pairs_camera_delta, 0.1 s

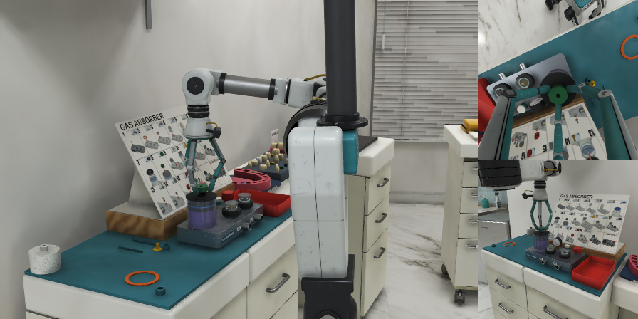R -108 80 1763, 1 97 24, -99 5 -16, 36, tips 0 -25 200, 22 12 200, -19 11 200. Base. Camera 665, -1 -97 -24

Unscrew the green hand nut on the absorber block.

position x=-1 y=+0 z=-1 rotation rx=-0.1 ry=+1.0 rz=+0.2 grip=-15 thumb thumb_x=+0 thumb_y=+1 thumb_z=-1 index index_x=+0 index_y=+0 index_z=+0 middle middle_x=+5 middle_y=-3 middle_z=+0 | base forward=+0 left=+0 turn_left=+0.0
